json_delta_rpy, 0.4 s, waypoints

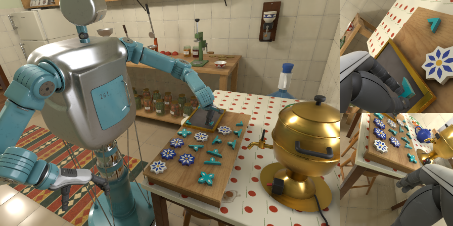R 308 -369 196, 0 0 -100, 57 82 0, 96, tips 15 -12 123, 21 106 124, 4 106 125. L 486 278 120, -14 1 -99, -2 -100 0, 0, tips 15 -35 125, 16 -56 126, 7 -45 67. Base. Camera 750 -607 694, -42 77 -48, 89 45 -8

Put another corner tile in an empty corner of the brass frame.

{"right": {"position": {"x": -0.1, "y": -0.1, "z": 0.0}, "thumb": {"thumb_x": -0.1, "thumb_y": 0.1, "thumb_z": 0.0}, "index": {"index_x": 0.0, "index_y": -0.1, "index_z": 0.0}}, "left": {"position": {"x": 0.5, "y": 1.2, "z": -5.7}, "rotation": {"roll": -0.1, "pitch": 1.1, "yaw": 2.0}, "thumb": {"thumb_x": 0.5, "thumb_y": -6.2, "thumb_z": -1.6}, "index": {"index_x": 1.1, "index_y": 7.2, "index_z": -2.2}, "middle": {"middle_x": 0.0, "middle_y": 0.5, "middle_z": 0.3}}, "base": {"forward": 0.1, "left": 0.0, "turn_left": 0.0}}
